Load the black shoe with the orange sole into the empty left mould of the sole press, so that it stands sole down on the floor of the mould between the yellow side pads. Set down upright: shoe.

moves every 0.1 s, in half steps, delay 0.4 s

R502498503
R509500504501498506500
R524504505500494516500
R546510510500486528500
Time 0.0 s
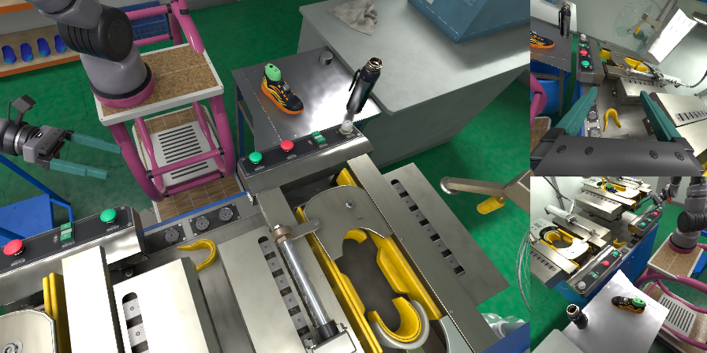C562 R426636331593535491505463407080e385523369

R567516519499480538500
R581518531499474545500
R589520545495468547500
R590520554493464544500
R588520562490462538500
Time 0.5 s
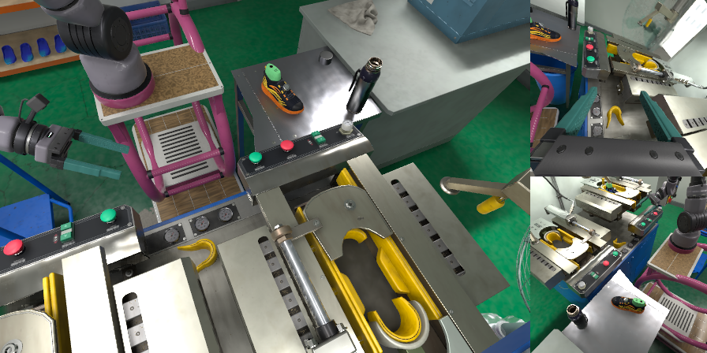C562 R432638332588548498516465408080e391521373

R583518569489460532500
R580518576490458527500
R577518580490458522500
R575518583490460518500
R570516587490460515500
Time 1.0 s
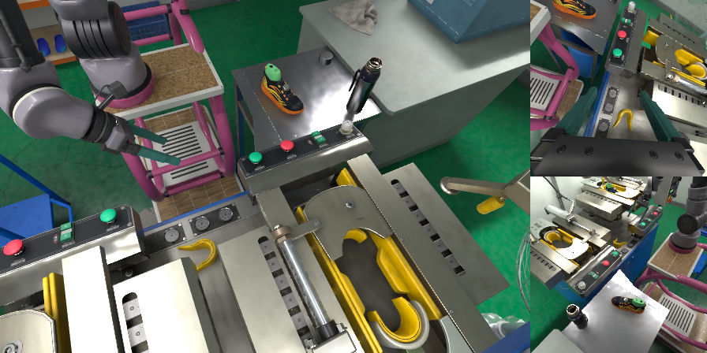C562 R457644346559579519559475423080e409514389

R566516589491458512500
R565516590490458511500
R565518590492458510500
R563518591493458509500
R559520593495460508500
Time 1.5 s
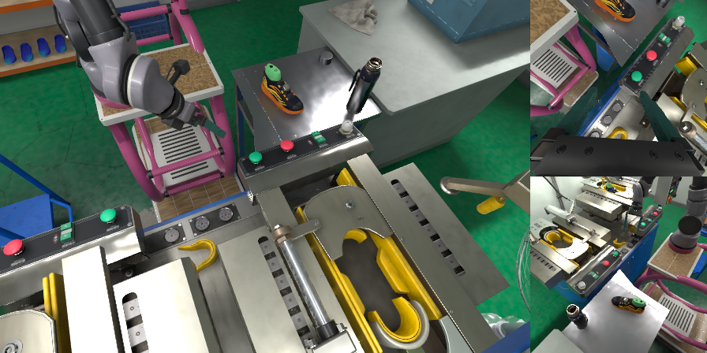C562 R475649366537588528584480450080e416514394

R558520594496460505500
R558520594498460504500
R556520595499460505500
R554522596499460505500
R554524596500460504500
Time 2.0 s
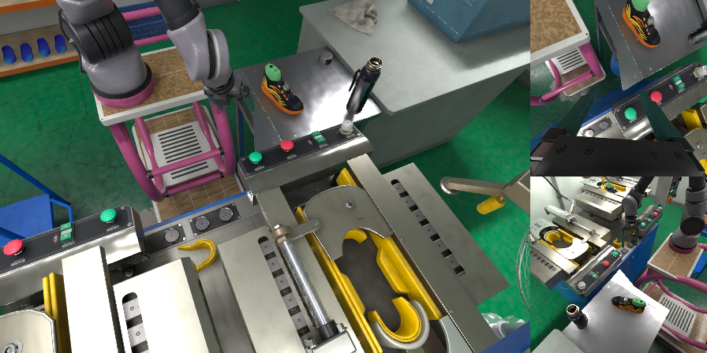C562 R493655392516593533599486490080e430517394

R553526594503460505500
R550528593504462507500
R550530593505462509500
R550532593509462511500
R549534592512464512500
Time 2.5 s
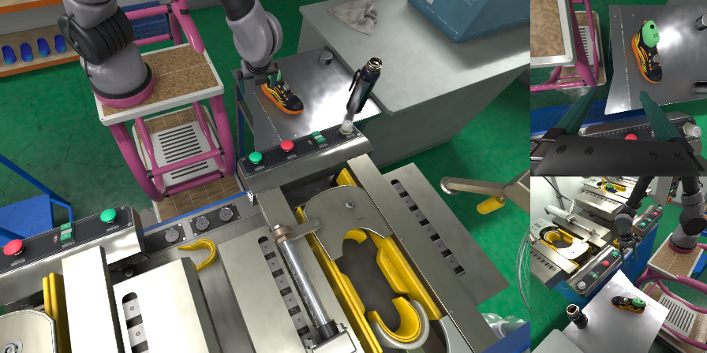C562 R506660414501594535597491522080e445522394

R547536588514466515500
R544536583515468517500
R537534566515476517500
R527524546513484513500
R515514526509490507500
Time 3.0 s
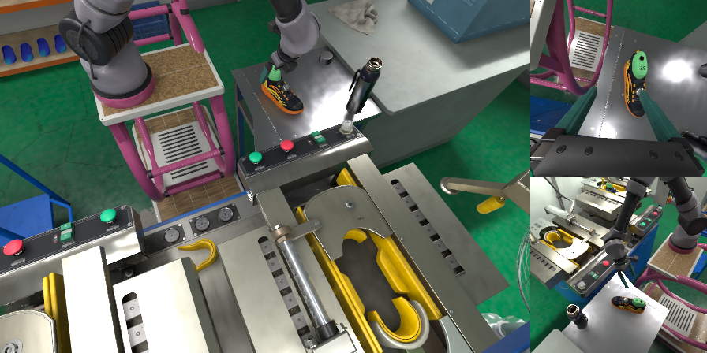C562 R521670440476589539583498556080e475540398

R504504511504496502500
hold
hold
hold
hold
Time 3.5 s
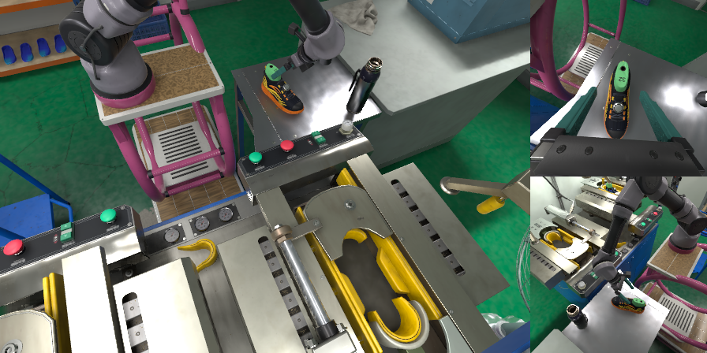C562 R527676451461582542574500568080e488555399

hold
R497496502
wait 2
R497500499
R498512501
R499530503
R500548504500502500500
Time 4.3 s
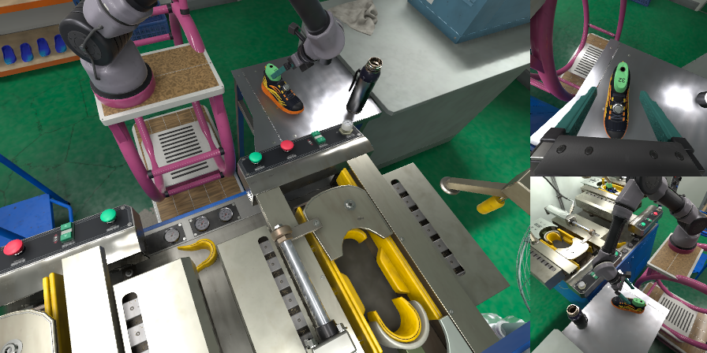C562 R527676451461582542574500567080e488554399

R502562503500504500500
R500566504500504500500
R499564505
R497558506499502498500
R496550505
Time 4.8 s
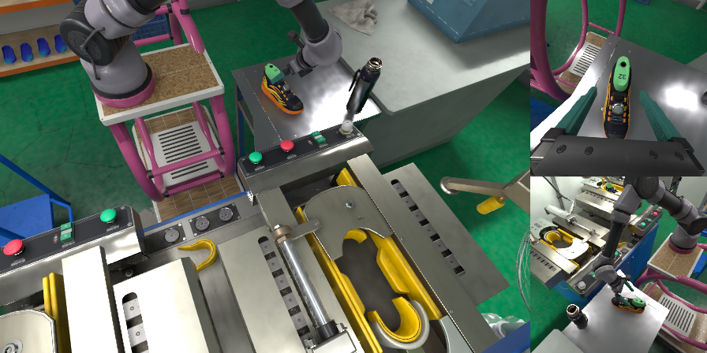C562 R527683451461582543575500567080e491558399

R496540505
R495532503500500500460
R495520503500500500460
R498508501500500500460
hold
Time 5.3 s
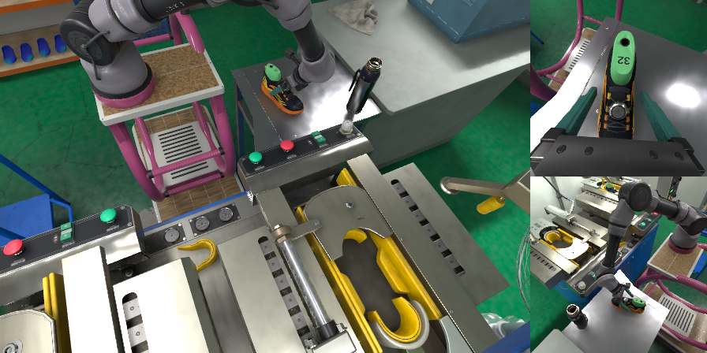C562 R527699452462582543576500565080e498569399

R498498501500500500460
R498498501500500500490
R498498501500500500490
R498498501500500500490
hold
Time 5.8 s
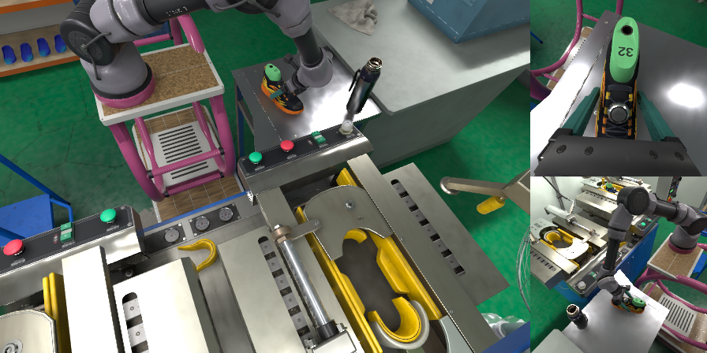C562 R527703453462582544576500565069e500573399

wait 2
R499478498
R500456496
R502424492
R503402485500496500500
R506390471500486500500
R509394455500474500500
R510408443500466500500
R512424437500462500500
R513442432500462500500
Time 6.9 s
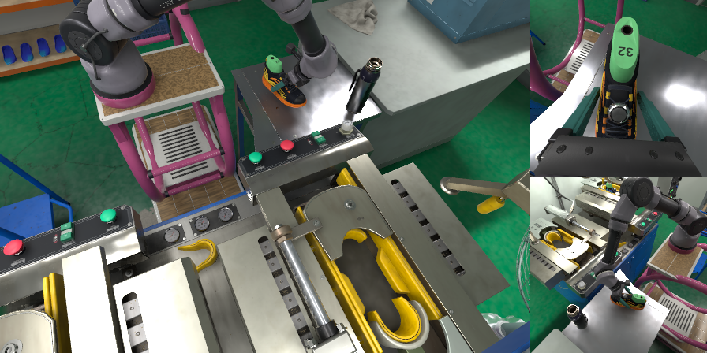C562 R528690451462582543575500566069e494563399

R516454428501460502500
R517466423499460503500
R517476423498460501500
R518484420500460500500
R518490417500460500500
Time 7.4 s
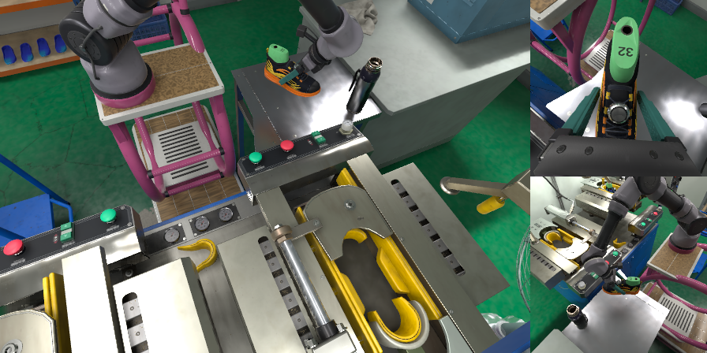C562 R531667434451582529550500586069e488555397

R520496416500460500500
R521498418500460500500
R520498416498460501500
R521496418498460501500
R520498421500460500500
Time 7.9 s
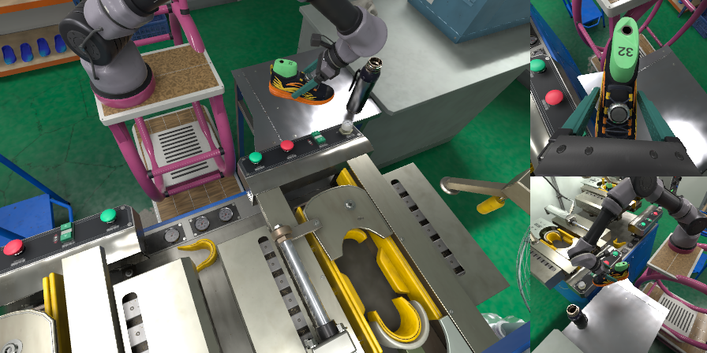C562 R536663413443582510517500599069e491559394

R520498421500460500500
R521496422499460498500
R521496422497460499500
R520496423498460501500
R521498425500460500500e499506482
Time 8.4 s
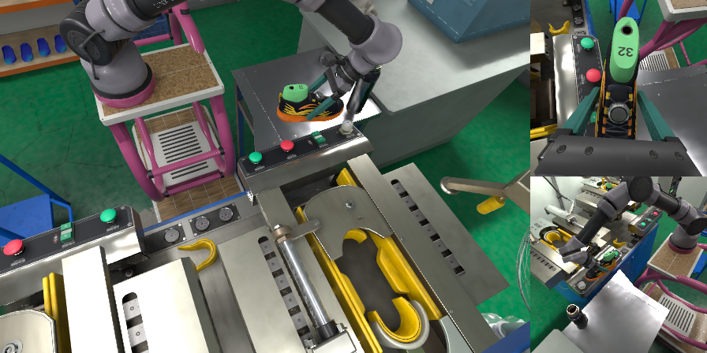C562 R541663394443582492485499599069e493563393

R521496425500460500500
R522496424500460500500
R522496427499460498500
R522496424499462498500
R522494424500462500500
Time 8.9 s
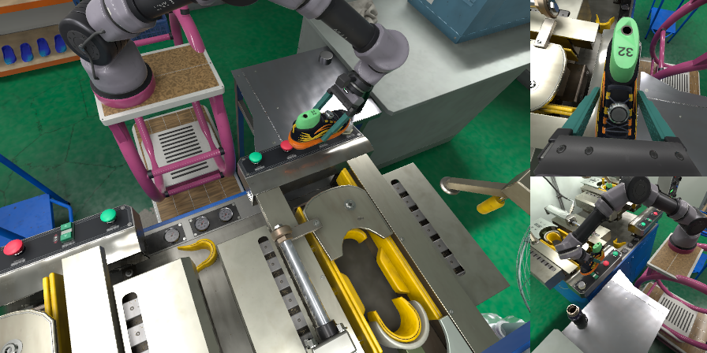C562 R547663374450582472451500587069e493564391

R523496426498460501500
R523496426497460499500
R523494426499460498500
R524494423500462500500
R525494420500460500500e483500459
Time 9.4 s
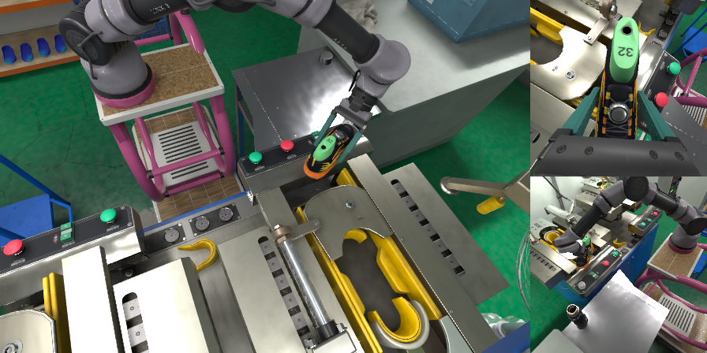C562 R554663351464582455421499562069e491564385

R527494419499460498500
R527494419499460498500
R527494416499462498500
R528496414500462500500
R531496407500460500500
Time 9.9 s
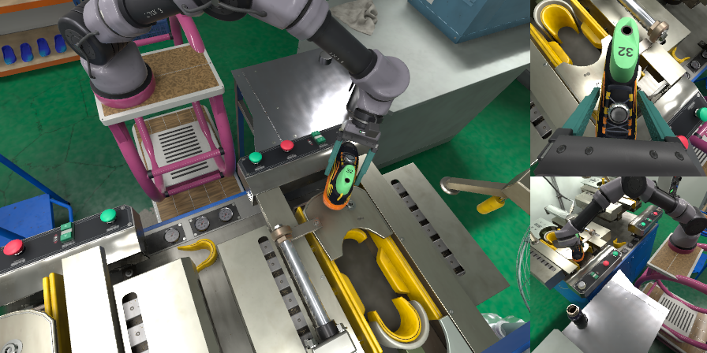C562 R561663331482582445404499530069e487564376

R532494405499460498500
R532492397501462497500
R535494394501464497500e480548435
R534500392499468498500e487564435
R533506395499472498500
